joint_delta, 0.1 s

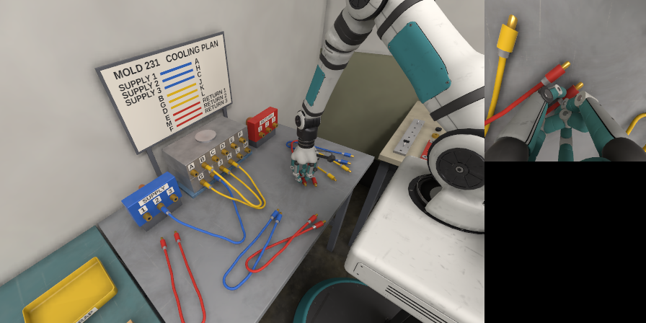R joints 24 46 114 7 27 -75, 454 -162 22, -9 11 -99, 72 69 1, 14, tips 0 -11 148, -13 5 120, 9 15 150, -8 14 148, 20 6 93. Torso joints 774. Base. Camera 140 459 678, 57 -53 -63, -73 -68 -9

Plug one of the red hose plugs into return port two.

R494475491499532529486t500522486i497501496m492483490r508485491l500500501 B500500500
